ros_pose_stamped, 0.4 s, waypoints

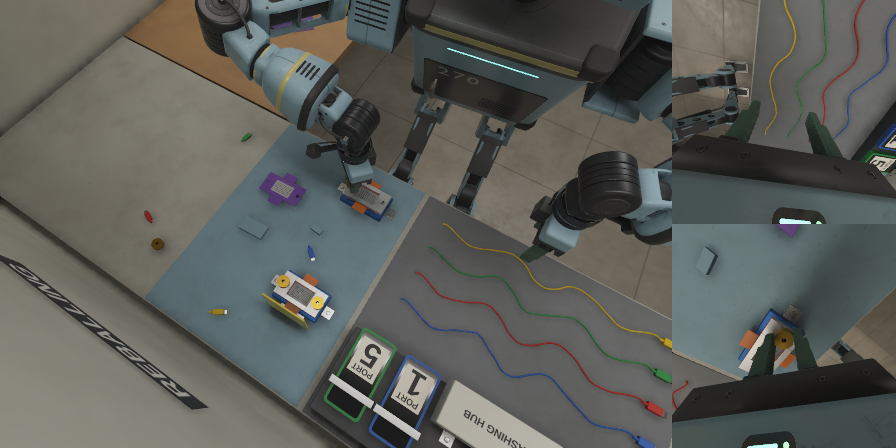R 375 -181 50, 0 0 -100, -75 -67 0, 25. L 397 207 152, 1 0 -100, 99 -11 1, 64. Base. Camera 793 -17 811, -37 -18 -91, -43 90 -1
right_pose: {position: {x: 0.3747, y: -0.1811, z: 0.0504}, orientation: {x: 0.913, y: -0.408, z: 0.001, w: 0.001}}
right_gripper: {position: 0.0255}
left_pose: {position: {x: 0.3967, y: 0.2073, z: 0.1516}, orientation: {x: 0.746, y: 0.666, z: 0.001, w: 0.003}}
left_gripper: {position: 0.0642}
base: {forward: 0.0000, left: 0.0000, turn_left: 0.000}

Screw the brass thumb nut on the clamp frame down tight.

right_pose: {position: {x: 0.3758, y: -0.1811, z: 0.0504}, orientation: {x: 0.763, y: -0.647, z: 0.000, w: 0.002}}
right_gripper: {position: 0.0128}
left_pose: {position: {x: 0.3966, y: 0.2077, z: 0.1510}, orientation: {x: 0.746, y: 0.666, z: 0.001, w: 0.002}}
